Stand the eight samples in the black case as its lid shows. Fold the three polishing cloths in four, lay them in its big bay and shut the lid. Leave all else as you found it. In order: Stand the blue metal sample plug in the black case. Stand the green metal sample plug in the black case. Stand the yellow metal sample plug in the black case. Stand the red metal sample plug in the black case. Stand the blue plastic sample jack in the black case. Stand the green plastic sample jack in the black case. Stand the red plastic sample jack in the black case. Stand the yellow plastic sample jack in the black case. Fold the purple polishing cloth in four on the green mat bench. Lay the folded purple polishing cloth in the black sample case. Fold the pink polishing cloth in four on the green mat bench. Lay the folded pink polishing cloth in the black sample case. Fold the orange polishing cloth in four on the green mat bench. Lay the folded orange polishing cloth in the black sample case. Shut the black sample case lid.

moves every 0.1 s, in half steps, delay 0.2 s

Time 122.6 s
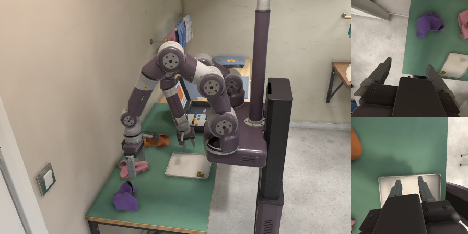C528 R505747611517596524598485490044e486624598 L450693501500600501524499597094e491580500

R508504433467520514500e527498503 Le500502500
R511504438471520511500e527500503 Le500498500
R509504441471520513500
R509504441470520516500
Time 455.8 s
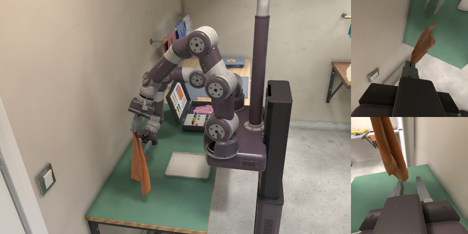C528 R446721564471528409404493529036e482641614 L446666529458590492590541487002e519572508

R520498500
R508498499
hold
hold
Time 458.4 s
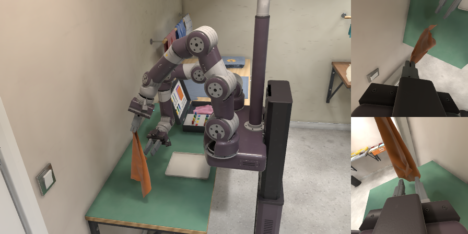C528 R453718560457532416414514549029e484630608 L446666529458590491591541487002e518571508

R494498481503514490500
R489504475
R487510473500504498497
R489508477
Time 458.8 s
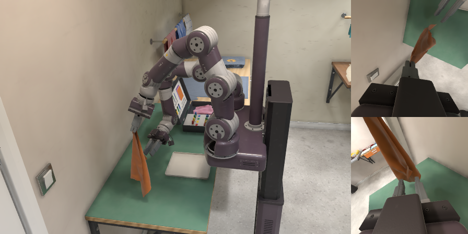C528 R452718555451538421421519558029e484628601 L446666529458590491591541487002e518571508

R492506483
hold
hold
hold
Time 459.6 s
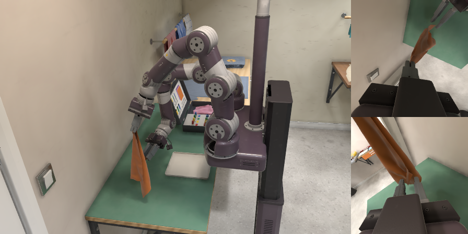C528 R450719552451538422421519559026e483629598 L446666529458590492591541487002e518571508

R501494494502500500497
R499492488502500500494
R496490486500500500500
R496490486
hold
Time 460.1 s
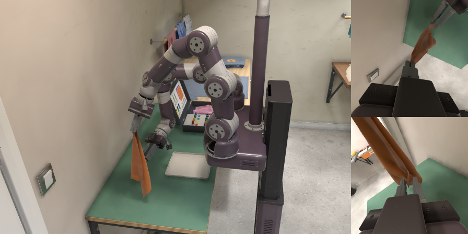C528 R449718550451538422421519559020e483628596 L446666529458590492591541487002e518571508

R502496496
hold
hold
hold
hold
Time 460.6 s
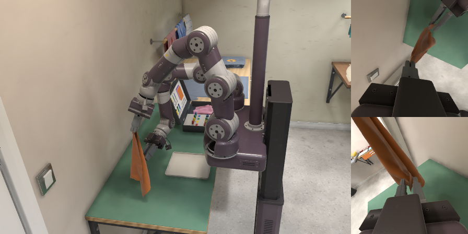C528 R449717549451538422421519559020e483627595 L446666529458590492591541487002e518571508

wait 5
R502498500500500500493
hold
hold
hold
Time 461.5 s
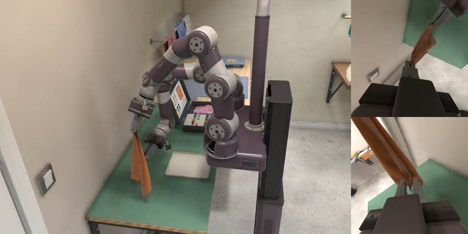C528 R449717549451538422421519559013e483627595 L446666529458590492591541487002e518571508

R502498502500500500495
hold
R502498500500500500495
hold
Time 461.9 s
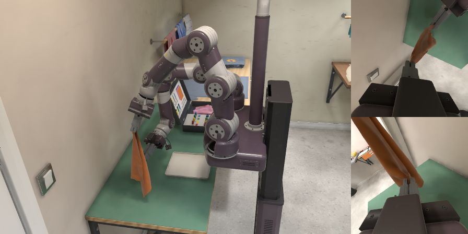C528 R449717549451538422421519559002e483627595 L446666529458590492591541487002e518571508

hold
hold
hold
hold
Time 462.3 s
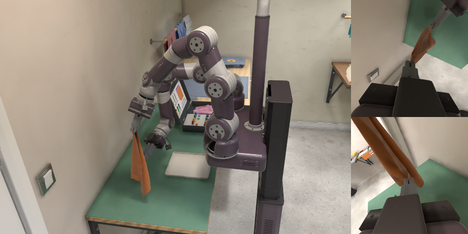C528 R449717549451538422421519559002e483627595 L446666529458590492591541487002e518571508

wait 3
Re514502500 Le498498500
Re522504499 Le498496500
Re526504499 Le496498500
Re524504499 Le496500500
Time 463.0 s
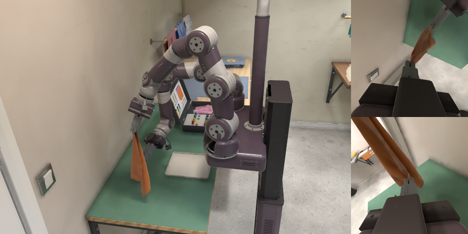C528 R449717549451538422421519559002e485628595 L446666529458591492591541487002e518571508

Re526504499 Le498500502
R500496502504498500500 L500500498
R496492504512494499500 L491502495
R489486507520490500500 L483506490500502498500
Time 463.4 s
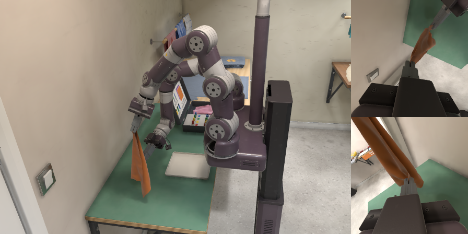C528 R449717549451539422421519558002e490628594 L446666528458590492591541487002e518571508

R483480508528488499500 L476510487502502498500
R483478510532486500500 L476514485502502498500
R486478514534484502500 L476512485
R486478516533486506500 L478512484500502498500
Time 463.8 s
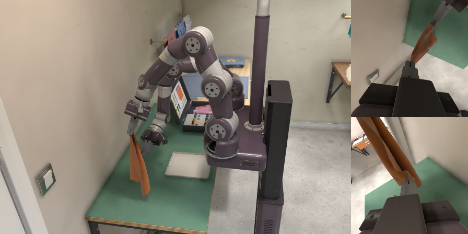C528 R445714551458553426417509554002e492618593 L441669526460591493591539487002e513572509

R488478516533488510500 L480512486
R492480515534488512500 L482512486
R494480515534488514500 L486512486500500498500
R496480515532490516500 L488512483502500498500
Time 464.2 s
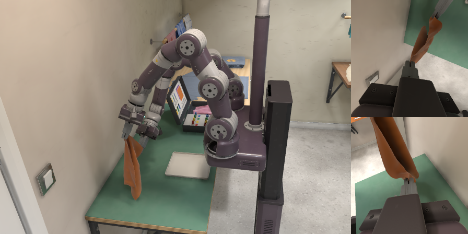C528 R442710554460567437412491547002e495609591 L436672523461592493591538486002e508574509

R497478512530490517500 L488510485502502498500
R497478512530490519500 L490512485
R499476510529492521500 L494512485
R501476510529494523500e545484485 L496514482500500498500e492502499
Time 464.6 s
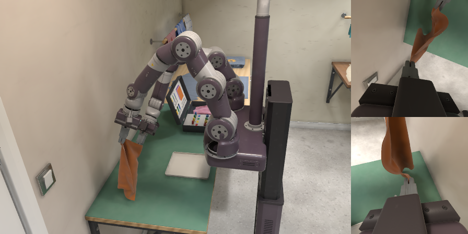C528 R441705557456574450411471536002e501603588 L433674520462592494592537485002e505575508

R503474510529496523500 L500516482
R505472509531498521500 L502518480502502498500
R509470507532500518500 L503520477
R511470505534504512500 L507522475500502498500
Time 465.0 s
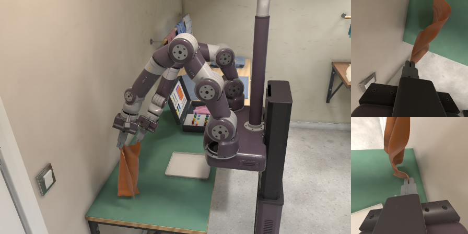C528 R441700559445575464416451525002e511599585 L432678516464593495592535485002e502577507

R515470504532508502500 L511522475500502498500
R516472502531512492500 L513522474502504496500
R518476500528514485500 L515520476
R516482500524516479500e504490479 L514518480500504498500e493502495
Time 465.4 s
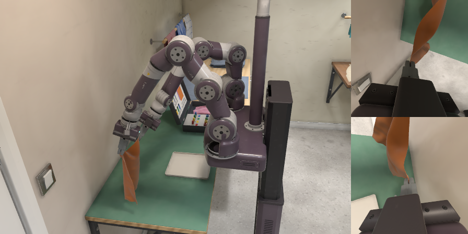C528 R444695560442580484419444516002e525600582 L434683511466594496593533483002e499578505

R513486505521516475500e475476475 L512516484500504498500e497506492
R513488507519516472500 L512514484e497504492
R513490505519514470500 L511510487500502498500e497502492
R513490505517512474500 L511508489500502498500e495502495
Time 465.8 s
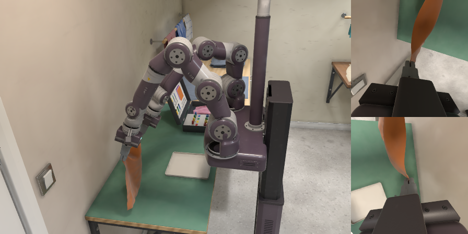C528 R447692560456590503412456518002e523597578 L436687507467594497593532481002e498579503

R513494505514508478500 L511506491500502498500e497502494
R510494503508506485500 L509504495e498502496
Le498500498
hold
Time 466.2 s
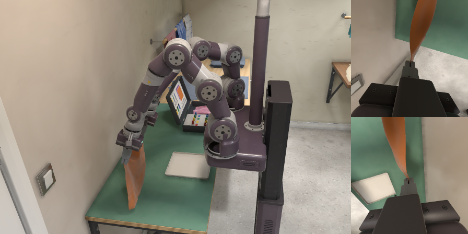C528 R449690560471595515407469520002e518596574 L437689504468595498593531480002e497579502

hold
hold
R502498502
hold
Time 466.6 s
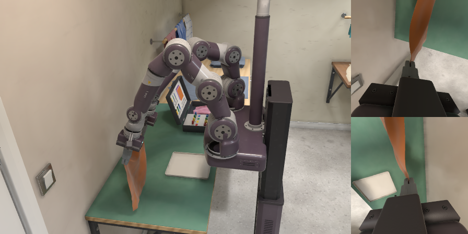C528 R449690560472595515407469520002e518596574 L437689505468595498593531480002e497579502

R502498504
hold
hold
hold
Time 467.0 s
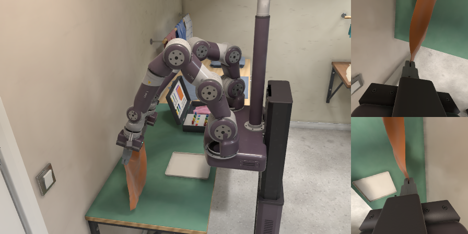C528 R449690561472595515407469520002e518596574 L437689504468595498593531480002e497579503

hold
hold
hold
hold
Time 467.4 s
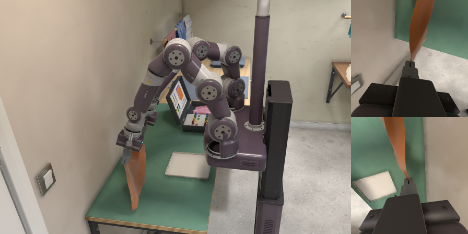C528 R449690561472595515407469520002e518596574 L437689505468595498593531480002e497579503

hold
hold
hold
R502514502500500498500 L502514500500500498500
R504530502500500496500 L504530500500500496500
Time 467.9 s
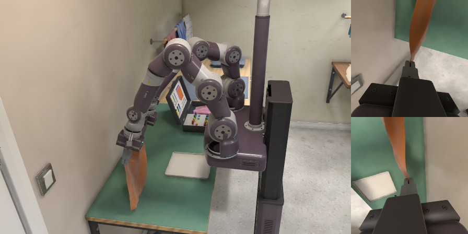C528 R449690561472595515407469520002e518596574 L437689505468595498593531480002e497579503

R516544498497500492500 L516544498499500492500
R534548494497500488500 L532548494497502488500
R551548490496500486500 L551546492497500488500
R563542487496500486500 L563542489496500486500
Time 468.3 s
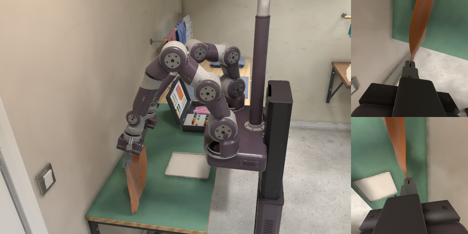C528 R451697560476596514406473521002e515600573 L439696504472596497594526480002e492583503

R569540488496500486500 L567540488498500486500
R567540488496500486500 L565540488498500486500
R565544488496500484500 L565544488496500486500
R563546487496500484500 L563544487496500484500
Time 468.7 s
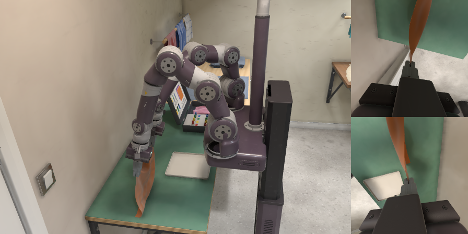C528 R463706558485598512404483521002e516601571 L451706502482598496596517479002e489586502

R563546489496500484500 L563544487496500484500
R563546489496500484500 L563544489496500484500
R561544487496500486500 L561546489496500486500
R561548489497500488500 L561546489497500488500
